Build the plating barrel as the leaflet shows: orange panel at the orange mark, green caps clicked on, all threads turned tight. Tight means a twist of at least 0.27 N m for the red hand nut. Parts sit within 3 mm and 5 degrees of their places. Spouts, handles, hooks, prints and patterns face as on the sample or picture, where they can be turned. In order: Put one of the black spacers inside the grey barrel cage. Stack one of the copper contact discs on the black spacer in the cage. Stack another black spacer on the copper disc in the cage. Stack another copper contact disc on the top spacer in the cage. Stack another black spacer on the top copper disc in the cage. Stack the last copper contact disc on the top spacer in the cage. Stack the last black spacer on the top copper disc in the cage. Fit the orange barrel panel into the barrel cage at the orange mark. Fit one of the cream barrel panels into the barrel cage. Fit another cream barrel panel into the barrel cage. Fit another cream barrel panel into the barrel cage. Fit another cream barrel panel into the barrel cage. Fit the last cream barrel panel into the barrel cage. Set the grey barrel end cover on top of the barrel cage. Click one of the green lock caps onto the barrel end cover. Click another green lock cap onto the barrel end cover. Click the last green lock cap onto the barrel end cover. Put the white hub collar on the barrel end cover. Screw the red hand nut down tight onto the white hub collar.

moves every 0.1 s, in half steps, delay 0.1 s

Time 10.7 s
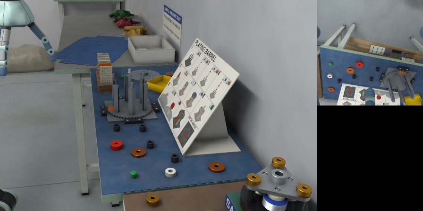C525 R412568459499600500510500599142t500418647i571541647m429541647e341477499

hold
B504500500
B513498500
B526497499
B538495499
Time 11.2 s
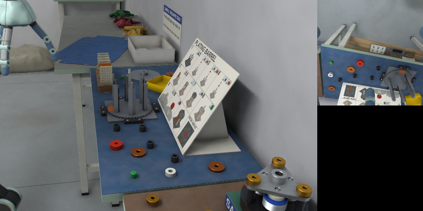C525 R415567458500600500510500599142t500418647i571541647m429541647e343477498

B548494499
B556493499
B561493499
B563492499
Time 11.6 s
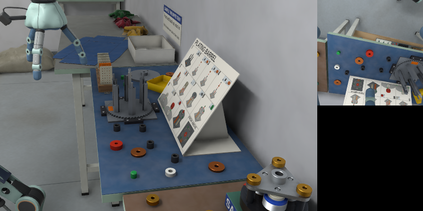C525 R437568453500600500511500599142t500418647i571541647m429541647e363477494

B561492499
B557493499
B549494499
B541495499
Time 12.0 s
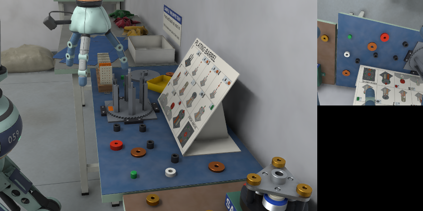C525 R463568446499600500511500599142t500418647i571541647m429541647e389477488

B530497500
B517498500
hold
hold
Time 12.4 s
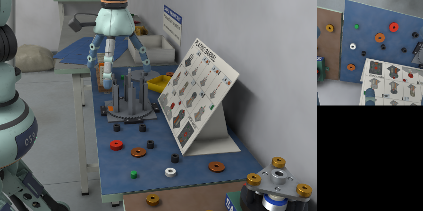C525 R475568444499600500511500599142t500418647i571541647m429541647e403477485

hold
hold
hold
hold
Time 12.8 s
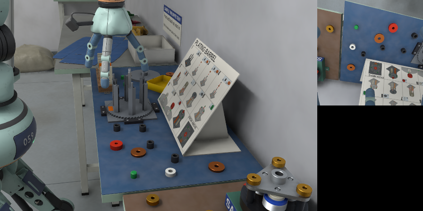C525 R474568444499600500511500599142t500418647i571541647m429541647e402477485

hold
R504508505500498500500t500509500i492495500m508495500
R510518510500496500500t500512500i490494500m510494500
R513526515500494500500t500511500i490495500m510495500
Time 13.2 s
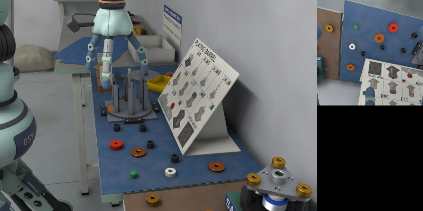C525 R474569445500600500510500600138t500423647i566538647m434538647e403477485

R515528517500494500500t500508499i491495499m509495499
R516528515500494500500t500506500i491495500m509495500
R515528514500494500500t500505500i491494500m509494500
R516530515500494500500t500506500i490494500m510494500
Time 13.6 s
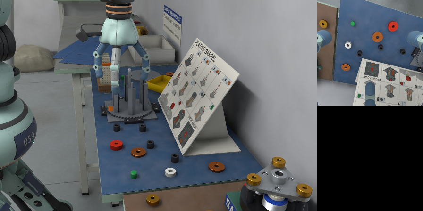C525 R478575448499600500505500600112t500434647i555532647m445532647e406478484

R515530517500494500500t500507500i490494500m510494500
R515530517499494498500t500508500i490495500m510495500
R513530515502494499500t500508500i490494500m510494500
R513530515502494499500t500508500i490494500m510494500
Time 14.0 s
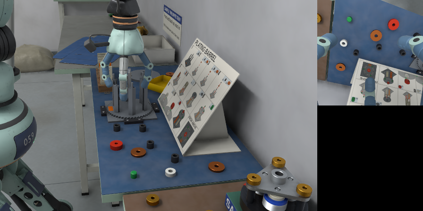C525 R481582452499600500501500600089t500443647i543525647m457525647e410479483

R516528515500494500500t500508500i490494500m510494500
R516530515500494500500t500509500i489494500m511494500
R513530515499494498500t500511500i489494500m511494500
R513530515499492498500t500512500i490494500m510494500
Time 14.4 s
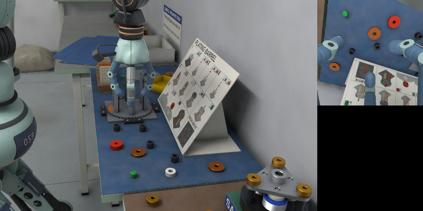C525 R484588455499600500496500600064t500453647i531518647m469518647e414481482

R515528517500492500500t500512500i495497500m505497500
R515530517500494500500t500512500i497498500m503498500
R513530515500494500500t500503499i495497498m505497498
R513530515502494499500t500513496i482490492m518490492
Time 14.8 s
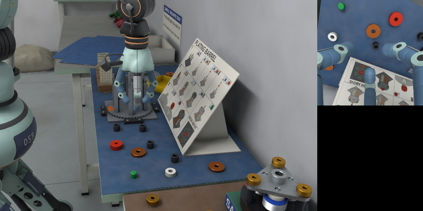C525 R487595458499600500491500600043t500468647i524514647m476514647e418483482

R515530514502494499500t500504499i495497498m505497498
R515530514500494500500t500515495i486492493m514492493
R513530515500494500500t500499502i510506504m490506504
R513530515500494500500
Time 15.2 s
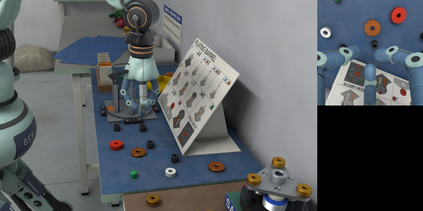C525 R490602462499600500486500599017t500478643i512507642m488507642e423486482

R513530515500494500500
R513530515499494498500i505503502m495503502
R513530515499494498500
R513532515500494500500
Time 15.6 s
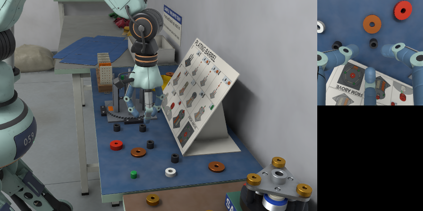C525 R493608465500600500482500598037t500473646i523513646m477513646e428489482

R514532512502494499500
R514532512502494499500
R512530513500494500500
R512532513500494500500
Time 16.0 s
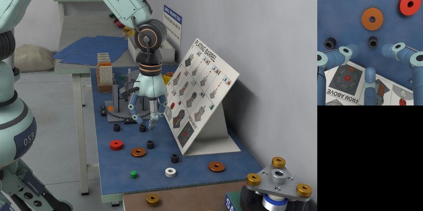C525 R496615468500600500477500597038t500473646i523513647m477513647e433492482

R511532512500494500500
R511532512499492498500
R510532510499492498500
R507530507
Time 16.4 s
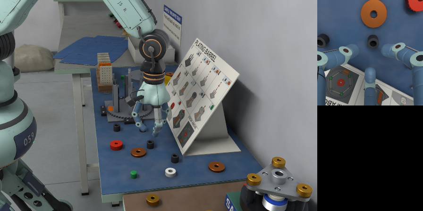C525 R498622471500600500472500596038t500473646i523513647m477513647e438496482

R504526505500496500500
R502514503
hold
hold
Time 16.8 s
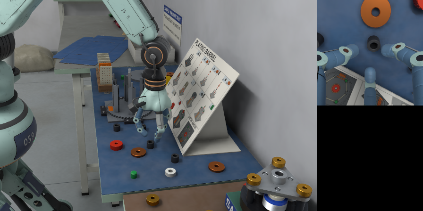C525 R499627472500600499469500595038t500473646i523513647m477513647e442499482

R494506499
R490514497
R488522497
R488526497
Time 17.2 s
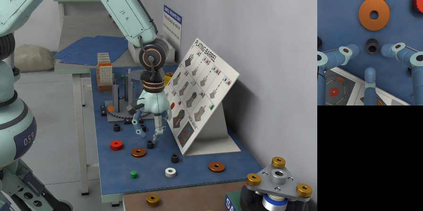C525 R498629471500600500469500595038t500473646i523513647m477513647e442500482

R492524499
R497518500
R500510500
hold
